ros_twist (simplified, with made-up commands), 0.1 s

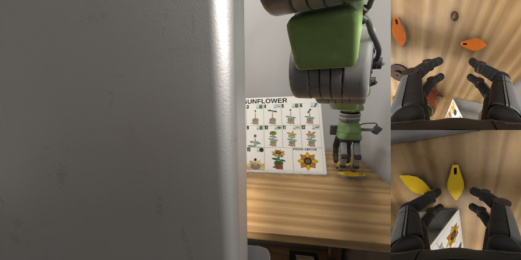R 620 -434 48, 0 0 -100, -100 9 0, 54, tips 18 -35 147, 18 35 147, -18 35 146, -18 -35 146. L 564 274 121, 0 0 -100, 97 26 0, 48, tips 19 32 147, 18 -32 147, -18 -32 146, -18 32 146. Base. Camera -217 -128 402, 94 24 -26, 23 -97 -7

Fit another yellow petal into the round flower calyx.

right_twist: {linear: {x: 0.001, y: 0.008, z: -0.093}, angular: {x: 0.00, y: 0.00, z: 0.00}}
right_gripper: {position: 0.054}
right_thumb: {thumb_x: 0.000, thumb_y: 0.000, thumb_z: 0.000}
right_index: {index_x: 0.000, index_y: 0.000, index_z: 0.000}
right_middle: {middle_x: 0.000, middle_y: 0.000, middle_z: 0.000}
right_ring: {ring_x: 0.000, ring_y: 0.000, ring_z: 0.000}
left_twist: {linear: {x: 0.000, y: 0.000, z: 0.000}, angular: {x: 0.00, y: 0.00, z: 0.00}}
left_gripper: {position: 0.049}
left_thumb: {thumb_x: 0.000, thumb_y: 0.000, thumb_z: 0.000}
left_index: {index_x: 0.000, index_y: 0.000, index_z: 0.000}
left_middle: {middle_x: 0.000, middle_y: 0.000, middle_z: 0.000}
left_ring: {ring_x: 0.000, ring_y: 0.000, ring_z: 0.000}
cmd_vel: {linear: {x: 0.000, y: 0.000}, angular: {z: 0.00}}
